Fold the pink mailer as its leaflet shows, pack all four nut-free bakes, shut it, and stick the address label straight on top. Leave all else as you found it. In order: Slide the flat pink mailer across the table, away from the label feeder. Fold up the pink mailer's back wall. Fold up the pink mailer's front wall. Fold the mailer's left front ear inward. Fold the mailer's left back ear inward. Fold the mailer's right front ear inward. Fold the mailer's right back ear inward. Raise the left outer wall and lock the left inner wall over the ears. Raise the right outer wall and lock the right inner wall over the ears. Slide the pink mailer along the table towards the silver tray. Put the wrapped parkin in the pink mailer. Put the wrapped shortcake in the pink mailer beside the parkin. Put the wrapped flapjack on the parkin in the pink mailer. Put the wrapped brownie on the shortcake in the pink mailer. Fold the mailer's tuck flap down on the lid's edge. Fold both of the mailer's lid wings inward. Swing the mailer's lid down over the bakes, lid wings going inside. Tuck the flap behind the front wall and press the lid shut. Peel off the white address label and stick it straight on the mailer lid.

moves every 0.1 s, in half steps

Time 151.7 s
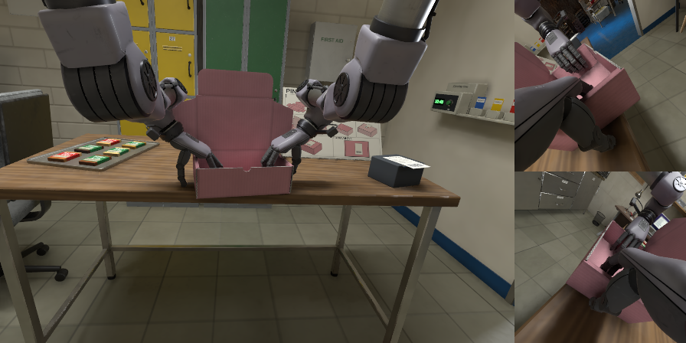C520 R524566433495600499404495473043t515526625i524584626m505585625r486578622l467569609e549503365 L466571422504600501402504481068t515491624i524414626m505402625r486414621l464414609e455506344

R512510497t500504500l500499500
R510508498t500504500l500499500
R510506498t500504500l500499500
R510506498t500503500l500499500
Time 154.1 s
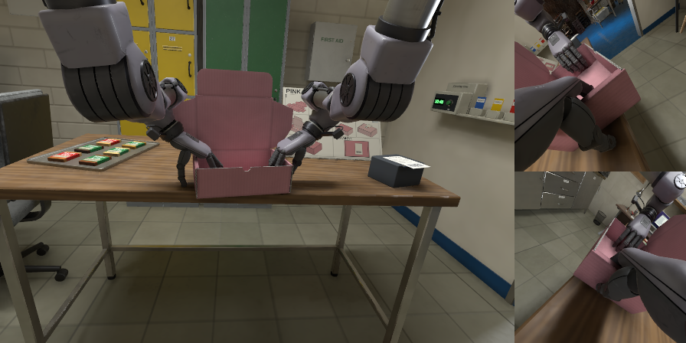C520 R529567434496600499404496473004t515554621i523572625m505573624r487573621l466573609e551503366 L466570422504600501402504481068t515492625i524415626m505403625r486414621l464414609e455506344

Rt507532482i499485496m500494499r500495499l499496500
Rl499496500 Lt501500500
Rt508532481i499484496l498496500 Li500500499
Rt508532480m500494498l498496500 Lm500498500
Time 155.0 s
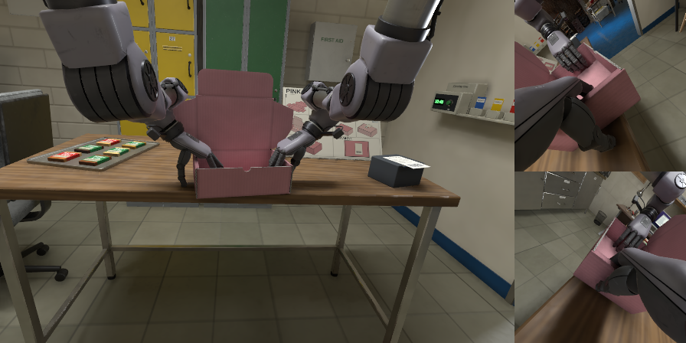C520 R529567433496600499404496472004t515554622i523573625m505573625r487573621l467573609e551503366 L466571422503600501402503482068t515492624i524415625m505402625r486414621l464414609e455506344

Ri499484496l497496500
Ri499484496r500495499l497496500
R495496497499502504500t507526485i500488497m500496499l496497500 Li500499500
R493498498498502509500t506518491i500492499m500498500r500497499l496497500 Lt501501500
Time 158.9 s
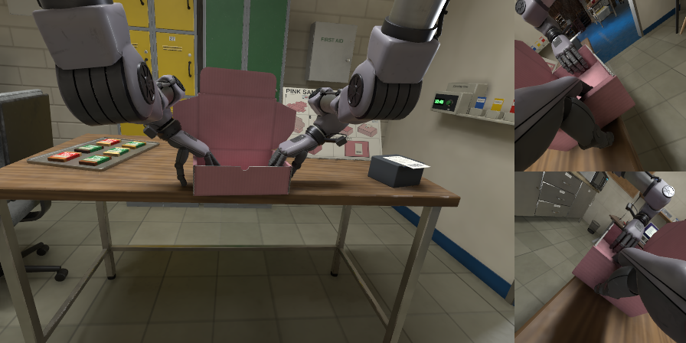C520 R528568433484599497405484472008t515551623i523573625m505574624r487571621l466577609e555502368 L465569419504600500402504480053t515485624i523424625m505411625r487425621l466426609e455506342

R500500498499502496500r500498500 L494498493501496496500t500496500i500504500m500505500r500505500l501505500
R498500499499500496500t502509497i500497500 L495498495501496496500t500496500i500504500m500505500r500505500l501505500
Rl500499500 L495498495501494498500t500496500i500504500m500505500r500505500l501505500
R498500500500500498500 L495498497501494498500t500496500i500504500m500505500r500505500l501505500
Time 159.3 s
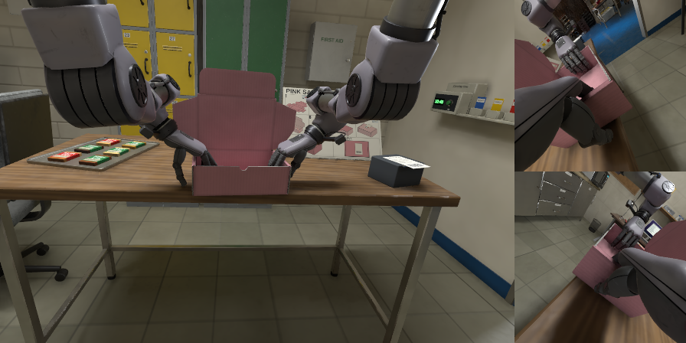C520 R528568432486599496405486473007t516551623i523573625m505573624r487571622l466576609e554502367 L464568418506600500403506477042t515480624i523429625m505417625r487431621l468433609e454507339

R500500498499502496500i500496499r500498500l499499500 L497498495t500496500i500504500m500505500r500505500l501505500
R498500499l499499500 L495498497500496498500t500496500i500504500m500505500r500505500l501505500
R498500500500500498500l499499500 L497500497t500495500i500504500m500505500r500505500l501505500
Rl499499500 Lt500495500i500504500m500505500r500505500l500501500
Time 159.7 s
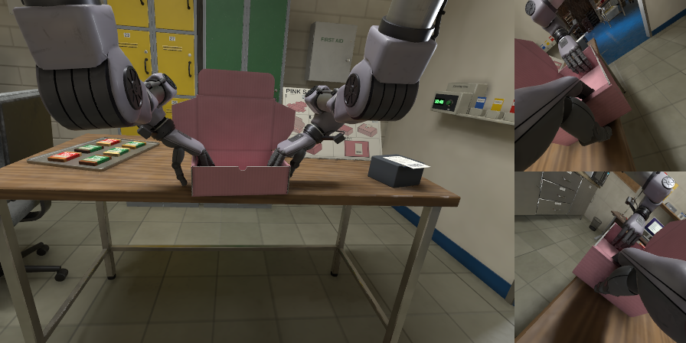C520 R527568432489599496404488473007t516551623i523573625m505573624r487571622l466575609e553503367 L463568418508600501404508474032t515475625i522434625m505423625r488438621l469437610e453507338

Rr500498499l499499500 Lt500495500i500504500m500505500r500505500
Rl499499500 Lt500495500i500504500m500505500r500500501
Rl499499500 Lt500495500i500504500m500505500r500499500
Rl499499500 Lt500495500i500504500m500505500
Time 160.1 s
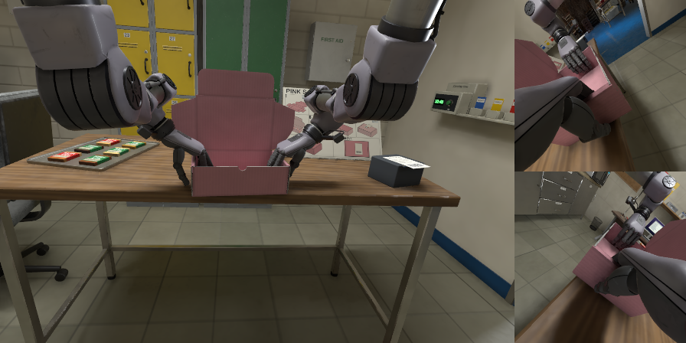C520 R527568432489599497404488473007t516552623i523573625m505573624r487571621l466575609e553503367 L463568417508600501404507474020t515469625i522438625m505429625r488439622l469437610e453507337

Rl499499500 Lt500495500i500504500m500505500r500500499
Rl498499500 Lt500495500i500505500m500505500
Rl498499501 Lt500495500i500500499m500505500
Rl498499501 Lt500495500i500499500m500505500
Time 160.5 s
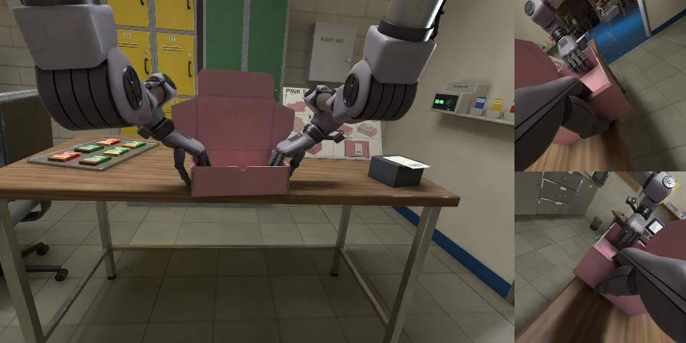C520 R527568432489599497404488473006t516552623i523573625m505573624r487571621l466574609e553503367 L463568417508600501404508474010t515464625i521441626m505436625r488438622l469437610e453507337

Rl498499500 Lt500495500m500505500
Rl498501500 Lt500500499m500505500
Rl497501500 Lt500501499m500505500
Rl497500500 Lt500493498i500503499m500500499l500501500
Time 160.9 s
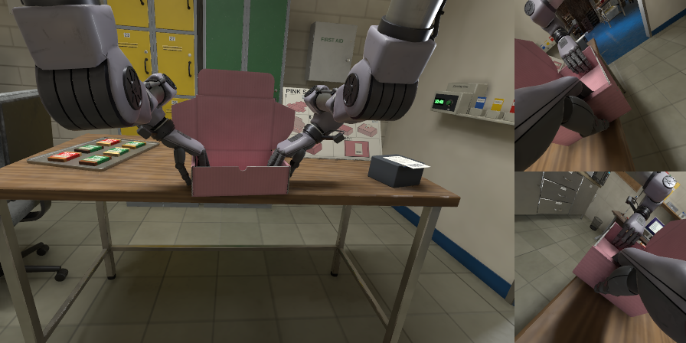C520 R527568432489599497404489473007t516552623i523573625m505573624r487571621l466576609e553503367 L463568417508600501404508474008t515463625i522440626m505440626r488438622l469437610e453507337

Rt502508497l497500500 Lt501487497i500505498m500501499
Rl497500500 Lt502483495i499507497m500502498r500501500l500502500
Ri500496500l497499500 L500500502
R499500502l497499500 L499498504t502486495m500504498r500502499l500503499
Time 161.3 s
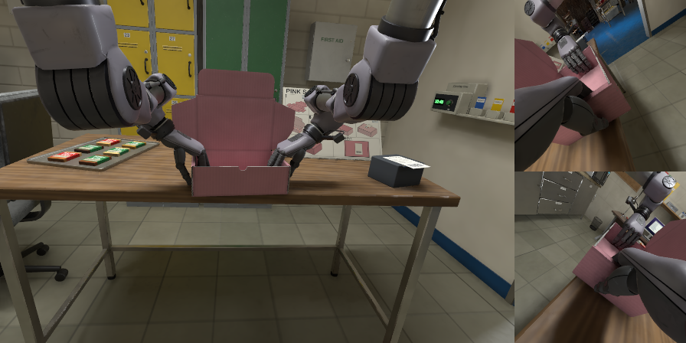C520 R527568432489599497404488473007t516551623i523573625m505573624r487571621l466576609e553503367 L463568417507600501404507474005t515460625i522441625m505439625r488438622l469437610e452507337

Rl497499500 Lr500503499l500503499
R499500502l497499500 L501500504
Rt501508497l497499500 Lr500502499l500502500
Rm500499500l497499500
Rl500499500 B500501499
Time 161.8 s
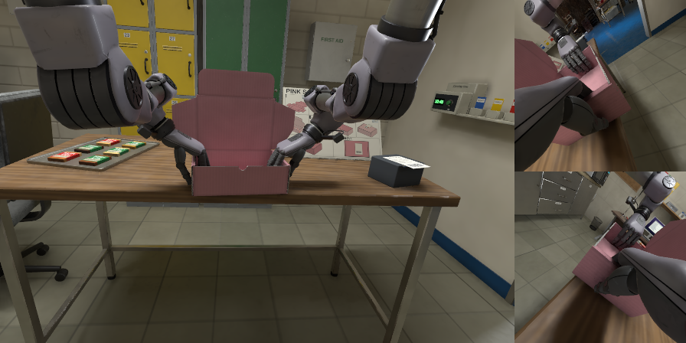C520 R527568433489599496404488473007t516551623i523572625m505573624r487571621l466576609e553502368 L463568418507600501404507474005t515460625i522441625m505440625r488438621l469437610e452507338

Rt502508497 B502507496
Rl500499500 B506519489
Rl500499500 B510533481
Rl500499500 L492498502 B513545474
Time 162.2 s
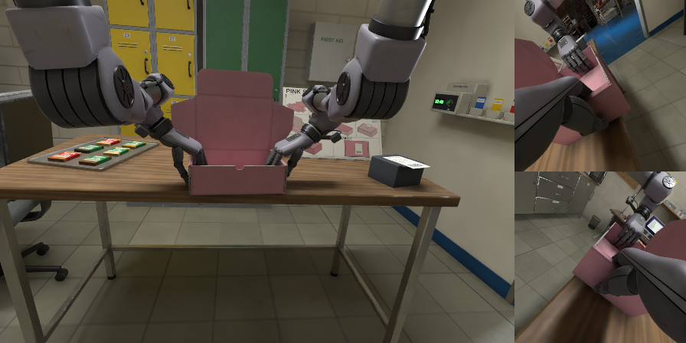C520 R524568433489599497404488476006t516551624i523572625m505573624r487570621l466575609e547502367 L460568420508600500403507477005t515460625i522441625m505440625r488438621l469437610e446507341

Rl500499500 B516553469
Rl500499500 B518559465
Rt501508497l500499500 B520563463
Rl500499500 B520563463
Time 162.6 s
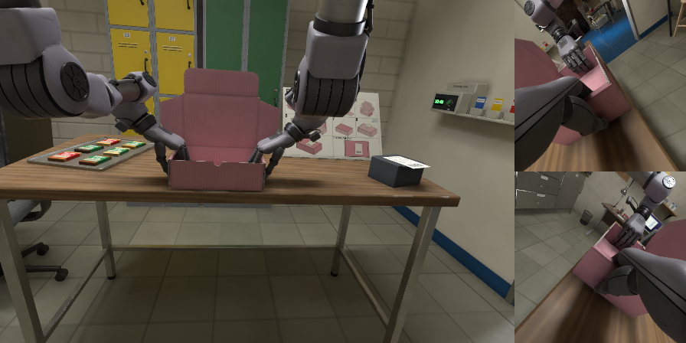C520 R510568435488599498402488485006t516551624i523572625m505573624r487570621l466574609e528502368 L445568429507600500401507486005t515460625i522441625m505440625r488438621l469437610e425507351

B519560464
B517554468
B514546473
B510535479
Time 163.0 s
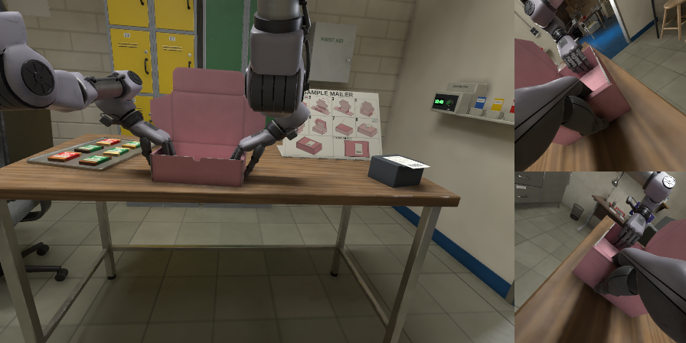C520 R498568439488599499401488494006t516551624i523572625m505573624r487570621l466573609e509502370 L432568439507600499400507496005t515460625i522441625m505440625r488438621l469437610e404507363

B506522486
hold
hold
Rt501507497i500496499
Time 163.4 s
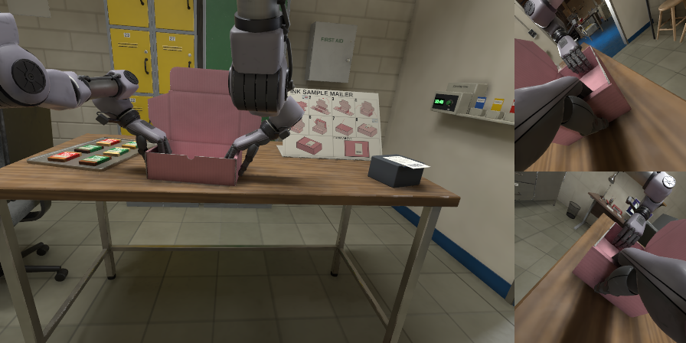C520 R495568440488599499401488497006t516551624i523572625m505573624r487570621l466573609e504502371 L429568441507600499400507498005t515460625i522441625m505440625r488438621l469437610e400507366

hold
hold
hold
Li500506499r500501500l500503499
hold
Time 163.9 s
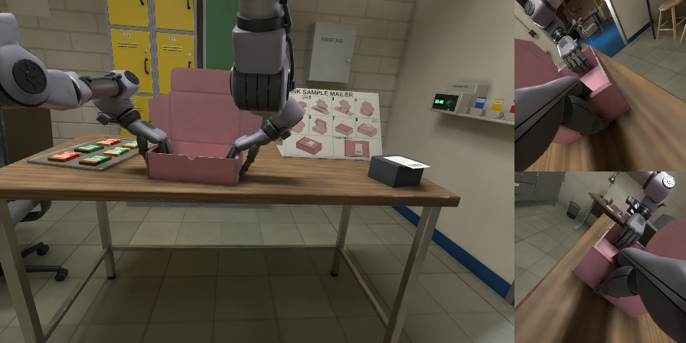C520 R495568440488599499401488497007t516551623i523572625m505572624r487570621l466573609e504502371 L429568441507600499400507498005t515460625i522441625m505440625r488438621l469437609e400507366

hold
Rt501504499i500498500r500499500 L500500500500500500500t501493498i500503499m500502500l500501500
Rt501500500i500499500r500499500 Lt500499500i500500499m500501500r500500499l500500501
Rt500499500i500501500m500501500r500501500l500501500 Lt500501500i500499500m500499500r500499500l500499500
Li500499500l500499500
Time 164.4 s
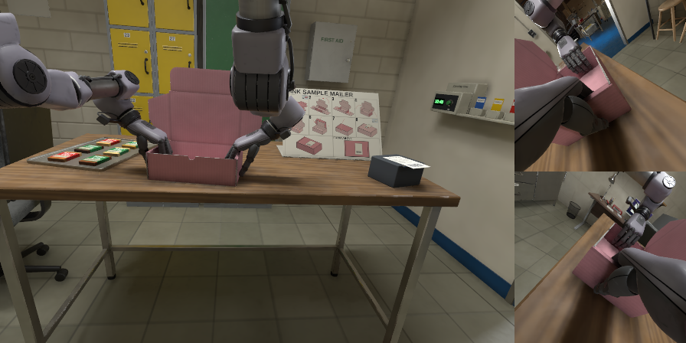C520 R495568440488599499401488497008t516550624i523572625m505572624r487570621l466573609e504502370 L429568441507600499400507498007t515462625i522440625m505439626r488438621l469437610e400507366

Rt500499499i500501500m500502500r500502500l500502500 Lt500501500i500499500m500499500r500499500l500499500
Rt500499499i500502500m500502500r500502500l500502500 Li500499500m500498500r500498500l500498500
Rt500494499i501505500m500505500r500505500l499505500 Lt500505500i500495500m500495500r500495500l499495500
Rt499486500i501509500m500509500r499508500l498508500 Lt500511499i501492500m500492500r499492500l499493500
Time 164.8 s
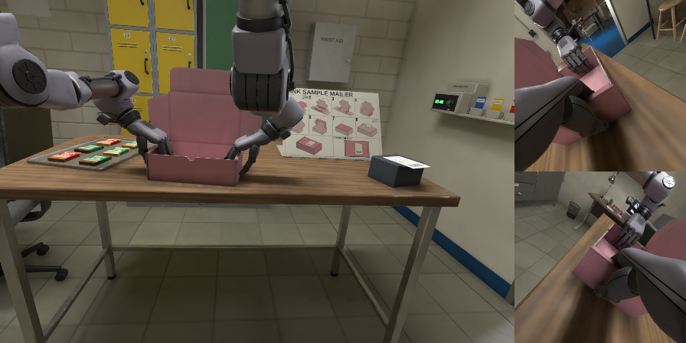C520 R495568440488599499401488497013t516547623i523575625m505575624r487573621l466576609e504502370 L429568441507600499400507498012t514464625i522438625m505436625r488435621l468434610e400507366

Rt499479501i501512500m500512501r499511500l498508500 Lt501513499i501489500m500489500r499489500l498491500
Rt499476502i501512501m500512501r499512500l498509500 Lt500513500i501488500m500489500r499488500l498491500
Rt500478501i501510501m500510501r499510500l499507500 Lt500512500i501488500m500489500r499488500l498490499
Ri500505500m500505500r500505500 Lt500510500i501491500m500491500r499491500l498492499
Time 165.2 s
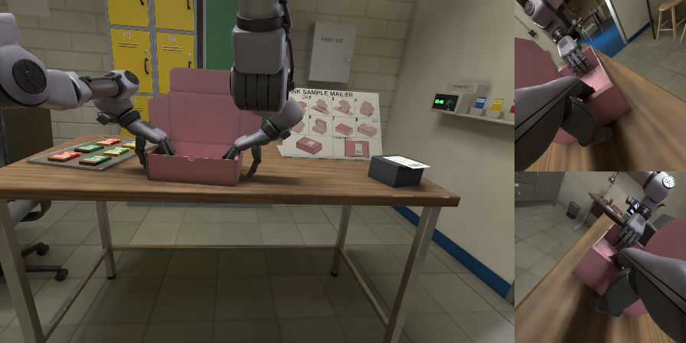C520 R495568440488599499401488497053t515522625i524590626m505590625r486587621l463588609e504502371 L429568441507600499400507498041t515479625i523424626m505423625r486421621l466423610e400507366

Ri500501500m500501500r500501500 Lm500495500r500495500l499496500
Ri500498500m500498500r500498500 Li500499500m500499500r500499500
Ri500497500r500497500 Li500501500m500501500r500502500l500502500
Ri500497500m500497500r500497500 Lt500501500i500502500m500502500
Ri500497500m500497500r500497500 Lm500502500r500503500
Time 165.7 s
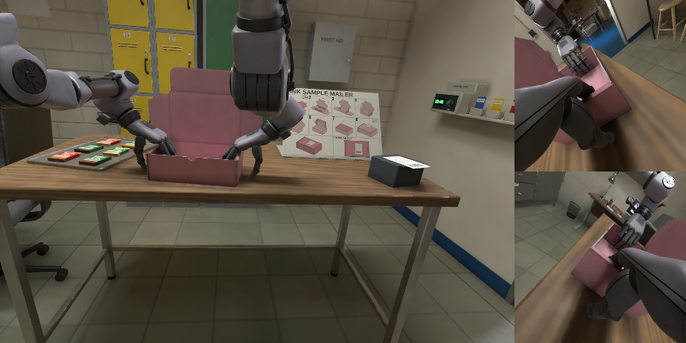C520 R495568440488599499401488497059t515515624i524588626m505588625r486585621l463589609e504502370 L429568441507600499400507498050t515485624i523420625m505420625r486419621l465420609e400507366

Ri500497500m500497500r500497500
Ri500497500m500497500r500497500l500499500 Lr500502500
Ri500497500m500497500r500497500l500498500
Rm500497500r500497500
Ri500497500m500497500r500497500l500498500
Ri500497500m500497500l500498500
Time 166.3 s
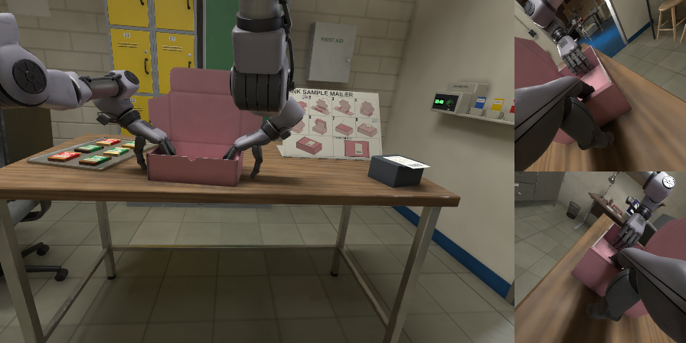C520 R495568440488599499401488497054t515515624i524583626m505583626r486580621l464586609e504502370 L429568441507600499400507498050t515486624i523421625m505420625r486420621l465420609e400507366

Ri500497500l501497500
Ri500497500m500497500
Ri500497500m500497500l500498500
Rl500498500
Rl501497500
R500498500 L500498500
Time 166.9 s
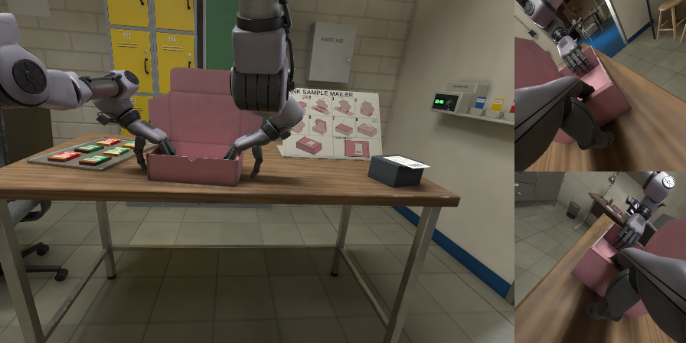C520 R495568440488599499401488497050t515515624i523579626m505580626r486580621l465582609e504502371 L429568441507600499400507498050t515486624i523421625m505420625r486420621l465420609e400507366

R500496500 L500496500
R500488500l500499500 L500488500
R500476500 L500476500
R500462500 L500460500
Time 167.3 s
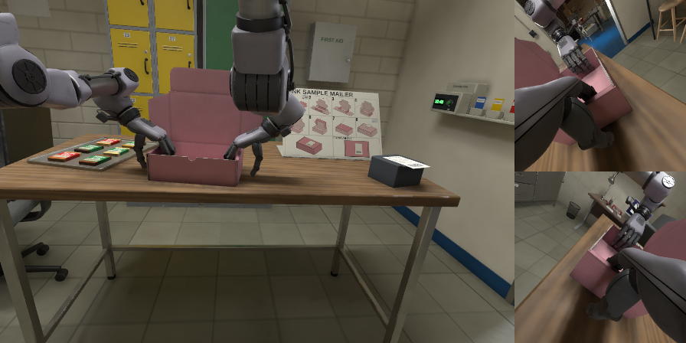C520 R495566440488599499401488497050t515515624i523579626m505579626r486580621l465580609e504503370 L429565441507600499400507498050t515486624i523421625m505420625r486420621l465420609e400507366

R500446500 L500448500
R500438500 L500438500
R500434500 L500434500
R500432500 L500432500
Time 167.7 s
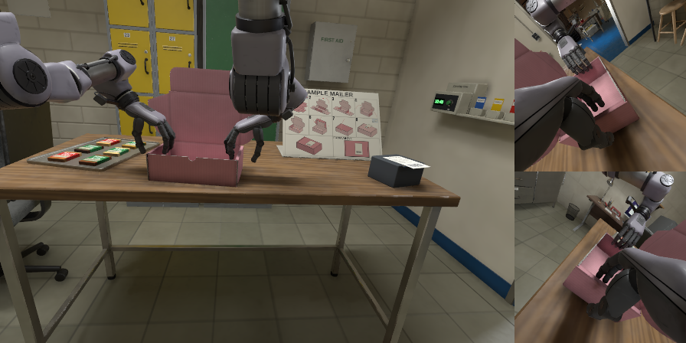C520 R495554440488599499401488497050t515515624i523579626m505579626r486580621l465580609e504503368 L429553441507600499400507498050t515486624i523421625m505420625r486420621l465420609e401507365

R500432500 L500432500
R500448500 L500448502
R500474500 L500474502
L500492500
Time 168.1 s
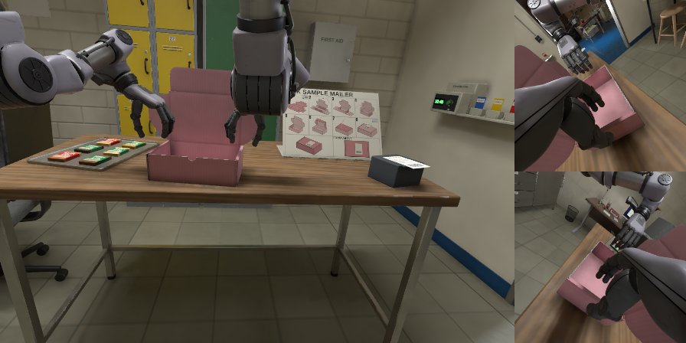C520 R495543440488599499401488497050t515515624i523579626m505579626r486580621l465580609e505503367 L429543441507600499400507498050t515486624i523421625m505420625r486420621l465420609e403507366

R500500500
hold
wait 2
Lt500503501i500496501m500499500r500501500
Lt500511501i501488501m500492501r501513496l501507500
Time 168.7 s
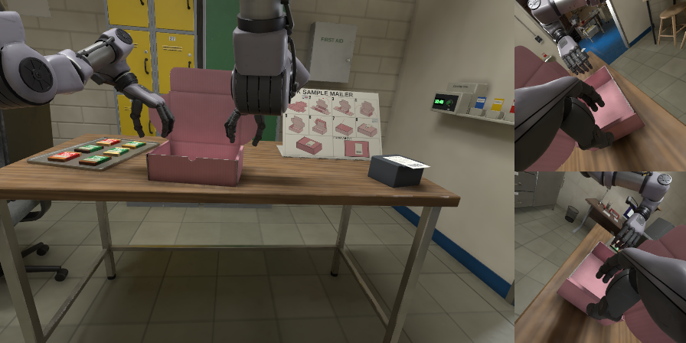C520 R495543440488599499401488497050t515515624i523579626m505579626r486580621l465580609e505503368 L429543441507600499400507498051t515486625i523420626m505420625r486421621l465420609e403507366

Lt500520500i502479500m500482501r502531479l506528492
Lt500522498i502480498m500477500r502538455l508541471
Lt500516498i501489499m500481499r501525452l506533455
Li501494498r500509471l502513462
